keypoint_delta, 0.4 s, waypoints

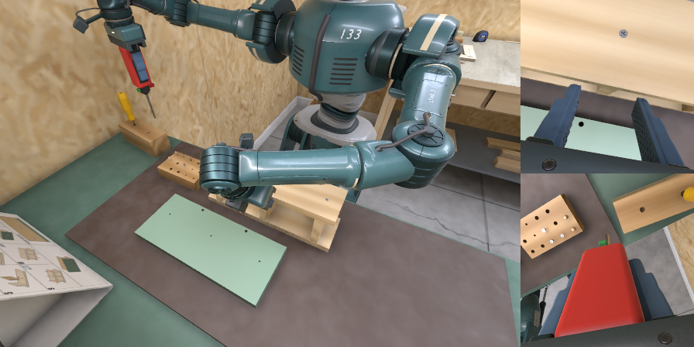R -344 278 697, 1 100 1, -72 0 69, 42. L -14 441 375, 25 86 45, 88 0 -48, 50. Base. Camera 1429, -1 70 72, 100 2 0

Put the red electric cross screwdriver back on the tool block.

R442534543495500511501499487 L502500500498502499498501499 B500500500
